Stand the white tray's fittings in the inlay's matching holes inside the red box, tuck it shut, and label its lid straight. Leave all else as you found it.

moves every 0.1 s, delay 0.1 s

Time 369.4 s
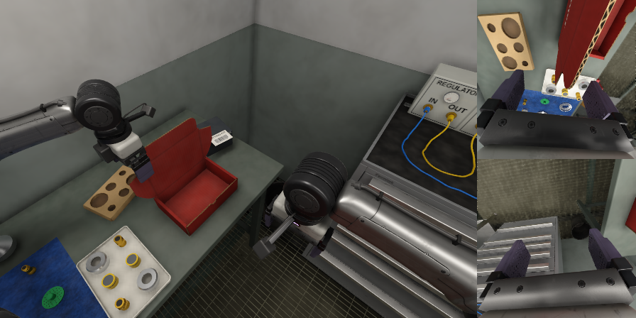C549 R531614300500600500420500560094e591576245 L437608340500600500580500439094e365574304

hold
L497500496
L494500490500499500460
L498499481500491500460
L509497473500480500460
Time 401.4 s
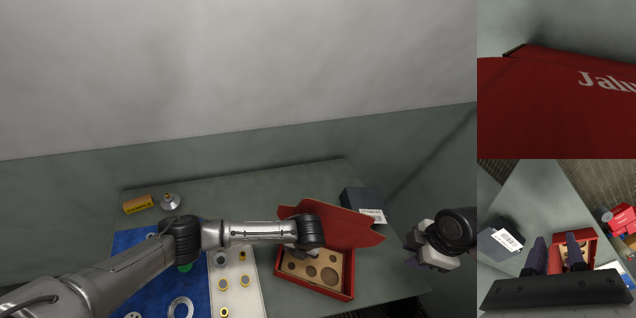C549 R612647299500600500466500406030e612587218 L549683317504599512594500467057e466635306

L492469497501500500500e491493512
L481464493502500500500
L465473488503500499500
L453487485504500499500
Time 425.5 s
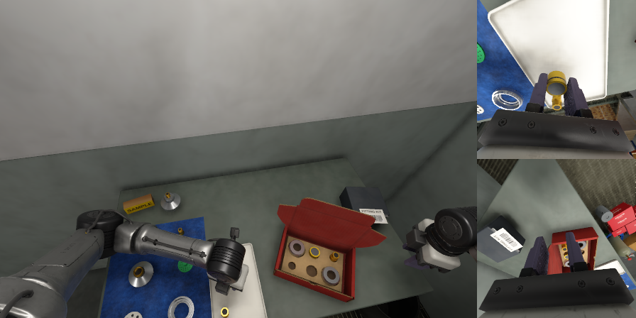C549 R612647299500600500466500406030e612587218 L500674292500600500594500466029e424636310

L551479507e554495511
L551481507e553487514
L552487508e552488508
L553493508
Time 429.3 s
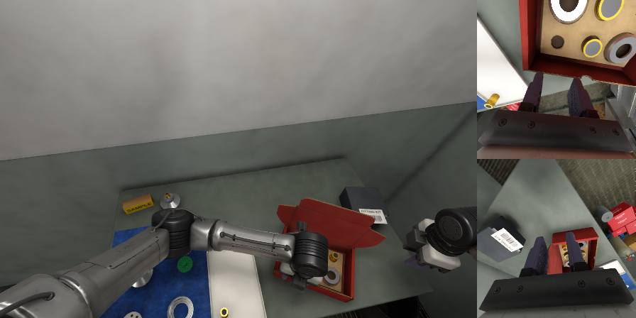C549 R612647299500600500466500406030e612587218 L536669291501600500594499466041e455635310

L447503478
L447506477
L447508477
L448508478
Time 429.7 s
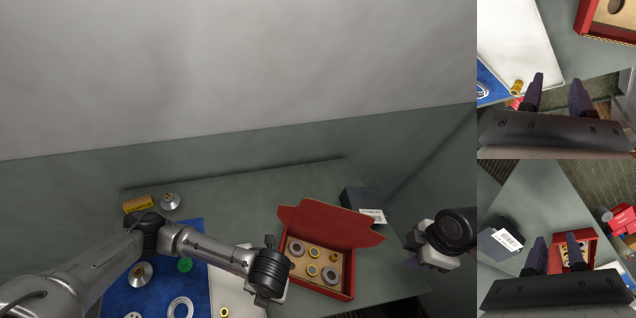C549 R612647299500600500466500406030e612587218 L513671281501600500594500466041e435638309

L451508480
L462506485e467497497
L476504490
L489502496
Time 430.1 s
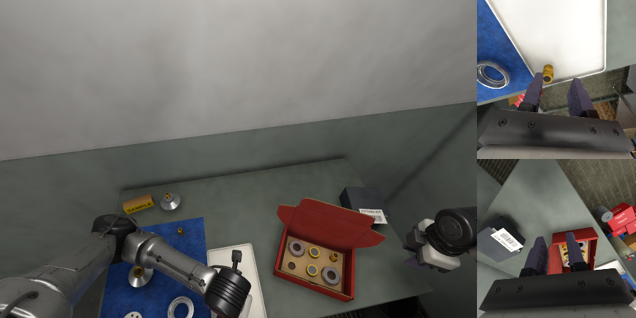C549 R612647299500600500466500406030e612587218 L495674274500600500594500466041e420638307

hold
L500500500
hold
L500501500500500500492
L500505500
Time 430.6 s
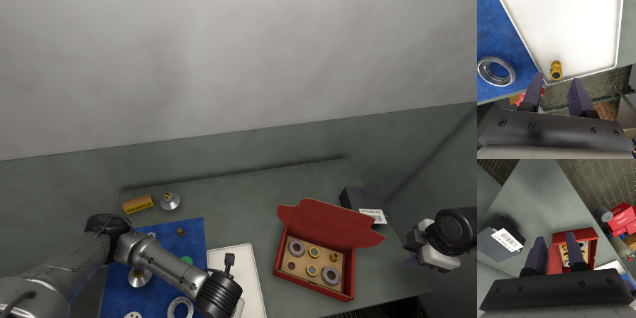C549 R612647299500600500466500406030e612587218 L493674273500600500594500466041e419638307

L500511501
L499516501
L499519501
L500514500
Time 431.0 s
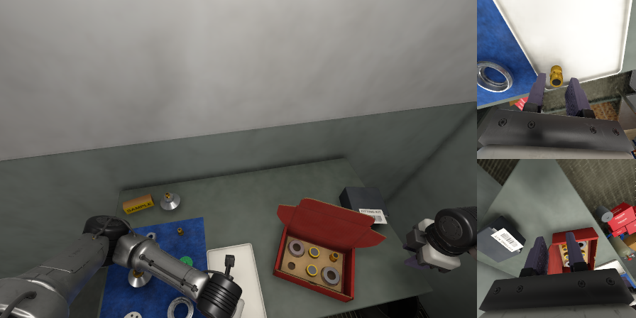C549 R612647299500600500466500406030e612587218 L493680273500600500594500466033e418639306

L500507500500500500476
L500503500
L500502500
hold
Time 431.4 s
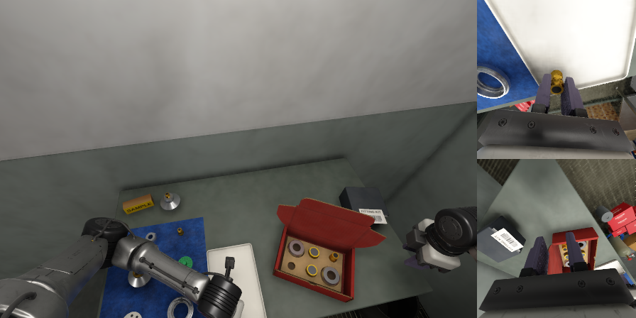C549 R612647299500600500466500406030e612587218 L493682273500600500594500466019e418639305

hold
L500493501
L503484502
L517477510
L531475519
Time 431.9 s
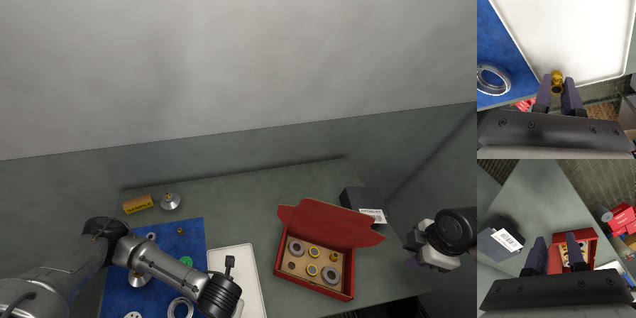C549 R612647299500600500466500406030e612587218 L494678274500600500594500466019e421638307

L542478525e539494514
L546483527e542492513
L547485528
L547485528
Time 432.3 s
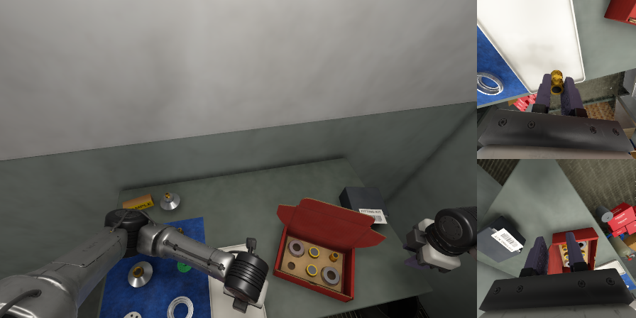C549 R612647299500600500466500406030e612587218 L512669285500600500594500466019e438636312

L547487528
L547489528
L547495528
L544503527
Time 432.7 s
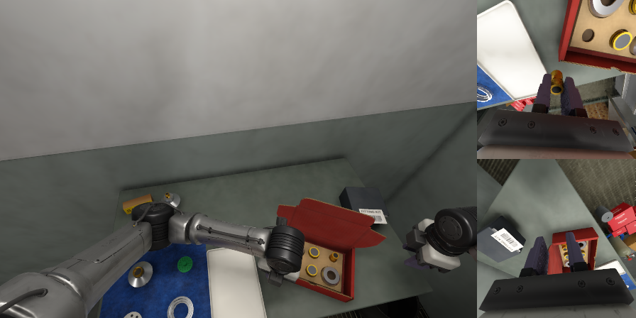C549 R612647299500600500466500406030e612587218 L532664297500600500594500466019e456631314

L531517519
L517529510
L505530503
L500523500e499504497
